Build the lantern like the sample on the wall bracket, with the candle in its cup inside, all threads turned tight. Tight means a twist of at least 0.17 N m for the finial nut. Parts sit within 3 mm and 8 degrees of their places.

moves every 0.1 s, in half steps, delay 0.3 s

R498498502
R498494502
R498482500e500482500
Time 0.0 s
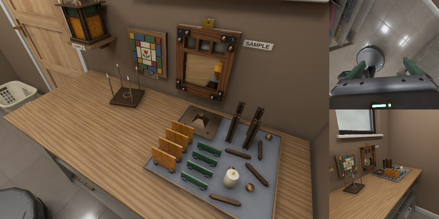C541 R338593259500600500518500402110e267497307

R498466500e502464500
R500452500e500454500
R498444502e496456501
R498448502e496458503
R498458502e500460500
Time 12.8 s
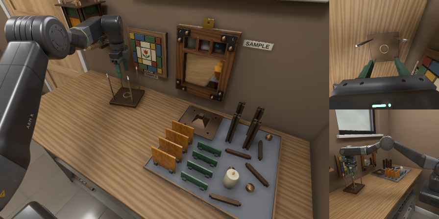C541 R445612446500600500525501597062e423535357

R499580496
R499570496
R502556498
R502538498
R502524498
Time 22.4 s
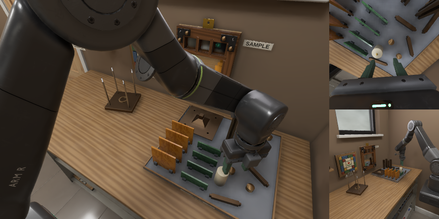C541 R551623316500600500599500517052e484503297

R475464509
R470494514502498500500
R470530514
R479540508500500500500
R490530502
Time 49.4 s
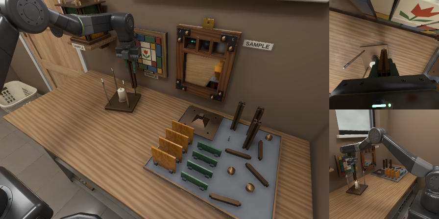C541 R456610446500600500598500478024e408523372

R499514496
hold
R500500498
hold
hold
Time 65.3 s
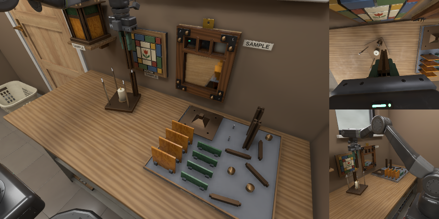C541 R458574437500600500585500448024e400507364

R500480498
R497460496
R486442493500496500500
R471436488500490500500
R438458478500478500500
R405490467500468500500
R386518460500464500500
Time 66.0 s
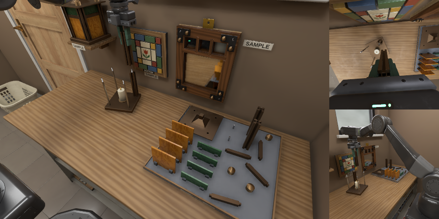C541 R457567437500600500586500449024e400506363

R385536458500466500500
R405550467500476500500
R430554476500488500500
R462546485
R486532493
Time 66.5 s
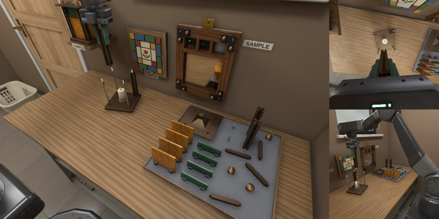C541 R433566429500600500596500474024e385491351

R497514496
hold
R500496498
hold
hold
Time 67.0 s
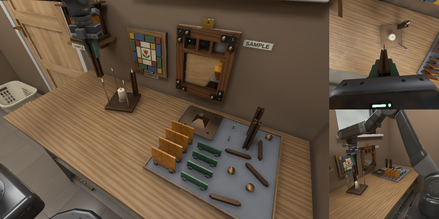C541 R423577425500600500598500479024e381488348

hold
R501498496
hold
R502498498
hold
hold
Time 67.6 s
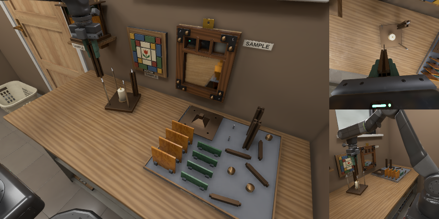C541 R423577425500600500598500479024e381488348

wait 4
R499500496
R499504496
R499508496500500502500
R500510498
R500510498
R500508498
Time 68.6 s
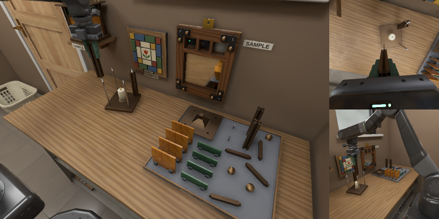C541 R424578425500600500598500479024e381488348

R500508498
R500508498
R500510498
R500510498
R500510498
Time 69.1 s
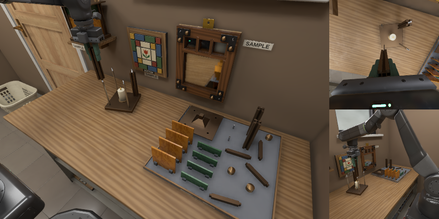C541 R424581425500600500598500479024e381489349

R499508496
R499508496
R500508498
R500508498
hold
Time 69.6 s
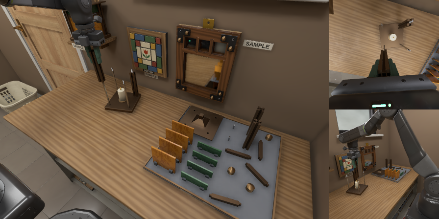C541 R424584425500600500598500479024e382490350

hold
hold
R500514498
R500534498
R500556498
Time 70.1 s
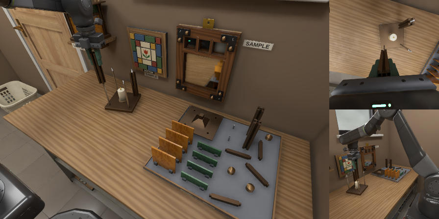C541 R424586425500600500598500479024e382490351

R499568496
R499576496
R499576496
R499576496
R499574496
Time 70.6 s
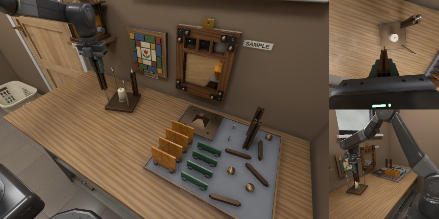C541 R424595425500600500598500479024e383493355

R497562496
R497548496
R499528496
R499514496
R499504496
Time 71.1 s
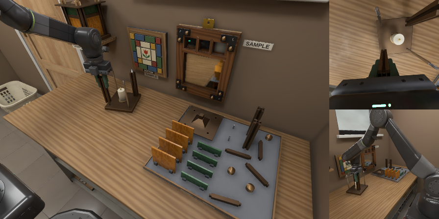C541 R424617425500600500598500479024e386500363

hold
hold
R500498498
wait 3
R500498498500500500510
R499500496
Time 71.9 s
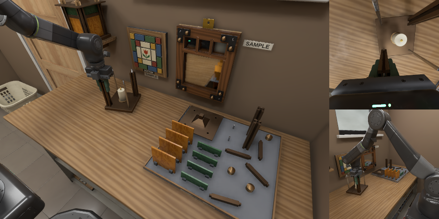C541 R424621425500600500598500479024e387502365

hold
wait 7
R500480498
R500456498
R500420498
R499394494
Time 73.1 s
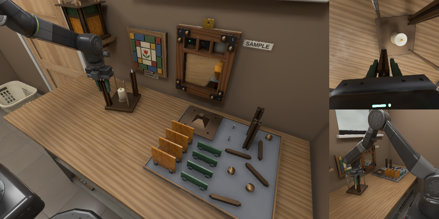C541 R424622425500600500598500479034e387502365

R492394479
R482418461
R475464450
R475506448
R483528465
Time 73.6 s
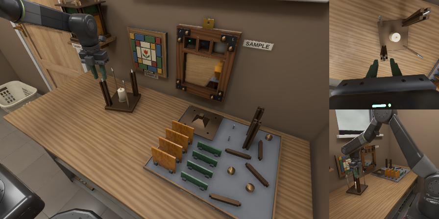C541 R423601423500600500598500479034e383493355

R492528483
R499518494
hold
hold
hold
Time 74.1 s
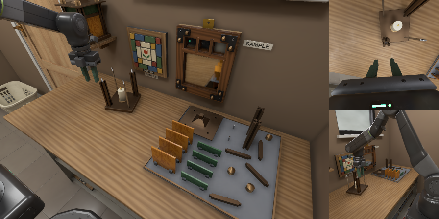C541 R418600414500600500598500479034e380488348

hold
B500495500
B500487500
B500477500
B500468500
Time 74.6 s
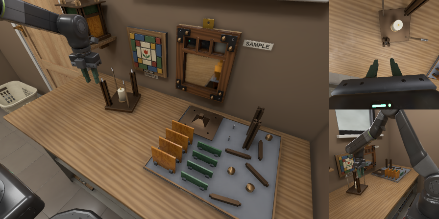C541 R418601414500600500598500479034e380488348

B500459500
B501452499
B501446499
B500440500
B500436500
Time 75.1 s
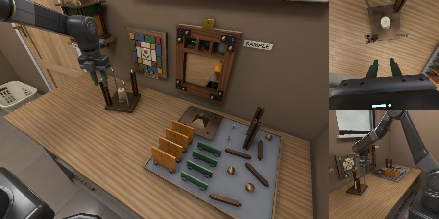C541 R432601406500600500598500479034e392488342

B500432499
B501431499
B501430500
B501431500
B500432499
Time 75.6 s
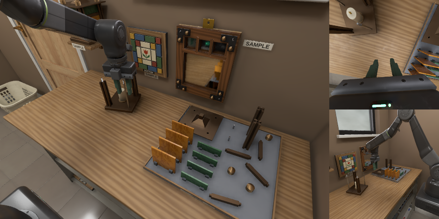C541 R462601389500600500598500478034e420488325

B500436499
B500441500
B500446500
B500453499
B500461499
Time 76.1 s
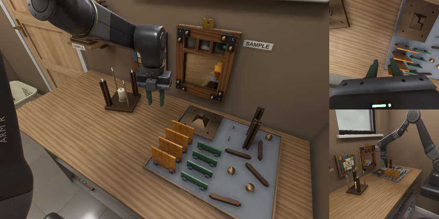C541 R493601370500600500598500478034e452488307

B501469500
B501478500
B500487500
hold
hold
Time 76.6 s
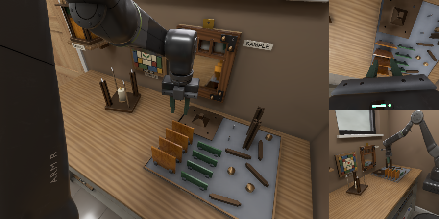C541 R513601359499600500598501478034e473488295

hold
hold
hold
hold
hold
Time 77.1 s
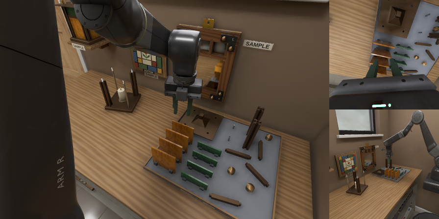C541 R514601359500600500598500478034e476488294

hold
R500484498500500500504
R504468499
R525456503500504500500
R552456506500508500500
R584470511500512500500
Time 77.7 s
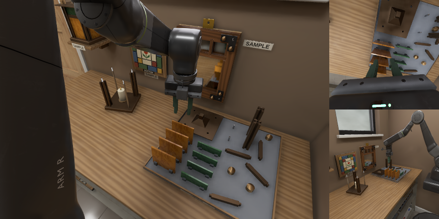C541 R514600358500600500598500478034e476488293

R606488517500514500500
R618502518500514500500
R621508520500516500500
R620510518500516498500
R620510518502516498500
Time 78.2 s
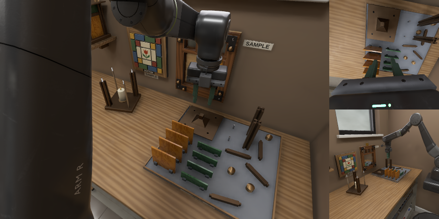C541 R534592362499600500595501469038e483491294

R620510518502516498500
R620510518500514498500
R616516519500512500500
R610520518502512500500
R589528514502508498500
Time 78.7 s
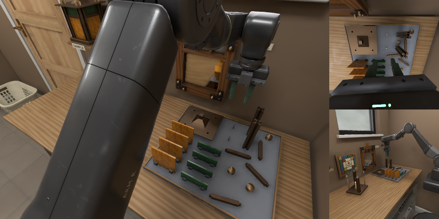C541 R567595368500600500590500456038e502506304

R564534511502504498500
R534530507
R513522501
R500510500
hold
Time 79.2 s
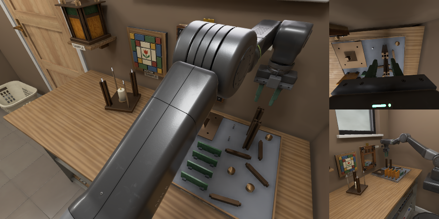C541 R590602372500600500586500449038e519530312

hold
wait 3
R494498499
hold
hold
hold
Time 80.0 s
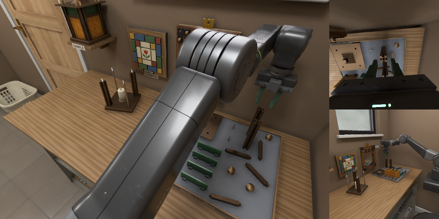C541 R592605372500600500586500449038e521533313

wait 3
R498510498
R498524498
R498544498
R498556498
R498560498
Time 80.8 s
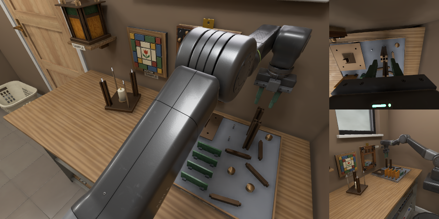C541 R591606372500600500586500449038e520533313

R498554498
R496540499
R498522500
R498510498
R498506498
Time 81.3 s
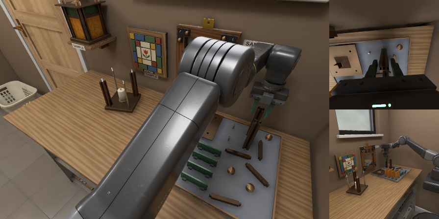C541 R591620372500600500586500449038e522538314

hold
hold
R498498498498500500462
hold
hold
